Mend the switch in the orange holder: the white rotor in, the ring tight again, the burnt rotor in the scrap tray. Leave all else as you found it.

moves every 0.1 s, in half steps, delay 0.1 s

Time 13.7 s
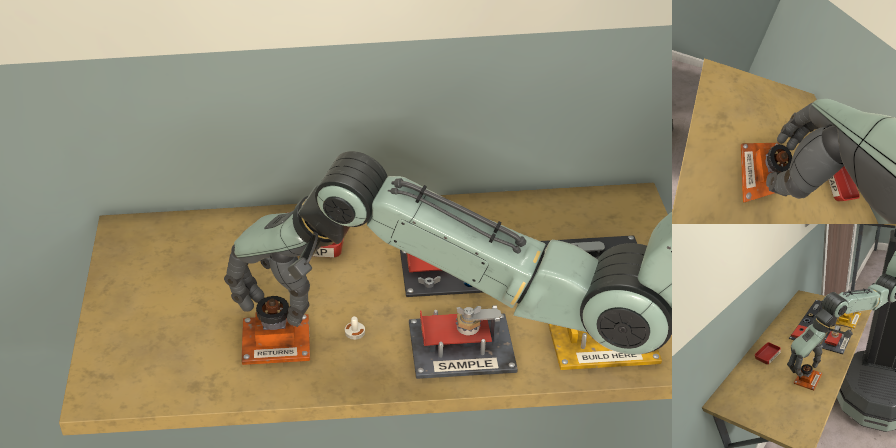C540 R466762525500600500420500560051t520521649i531591650m508591650r487548580e572723480

R500502500502566499500
R499500498500566497500
R499500498500568497500
R499500498500570497500
R500502500500572497500
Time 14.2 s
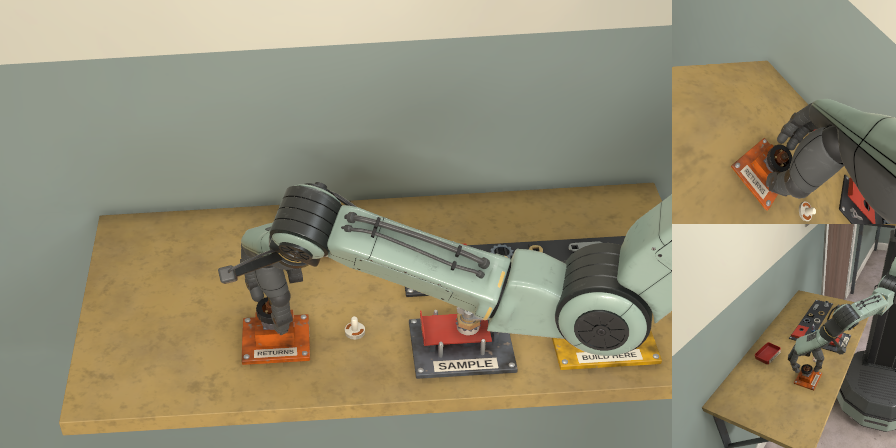C540 R466763525499600500472500596051t520521649i531591650m508591650r487548580e564718476

R500500500500570497500
R499500498499568498500
R500500500499560498500
R500498500500546497500
R500498500500538500500
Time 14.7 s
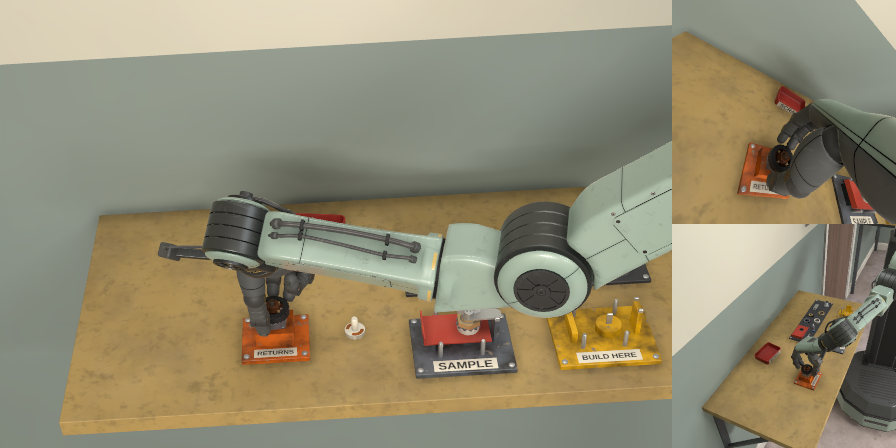C540 R466763525500600500533500595051t520521649i531591650m508591650r487548580e546704476

R500498500500536500500
R500500500499534498500
R500498500499524498500
hold
hold
